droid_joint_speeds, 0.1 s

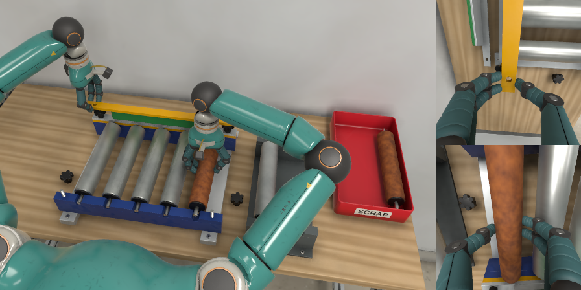R joints 142 70 -82 110 120 -95 -19, 444 -133 87, -7 1 -100, 0 100 1, 40, tips 0 -28 145, 12 29 147, -12 28 146. L joints 143 68 -82 79 -70 105 -135, 570 216 153, 4 0 -100, -100 0 -4, 18, tips 0 18 145, 12 -17 147, -12 -17 146. Torso joints 307. Base. Camera -211 -262 920, 66 10 -74, 15 -99 1

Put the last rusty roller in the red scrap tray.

[0.20, -0.01, -0.17, -0.13, 0.24, -0.04, -0.10, 0.80, 0.000, 0.000, 0.000, 0.000, 0.000, 0.000, 0.000, 0.000, 0.000, 0.02, 0.00, 0.00, 0.00, 0.00, 0.01, 0.00, 0.97, 0.000, 0.000, 0.000, 0.000, 0.000, 0.000, 0.000, 0.000, 0.000, -0.005, 0.000, 0.000, 0.00]
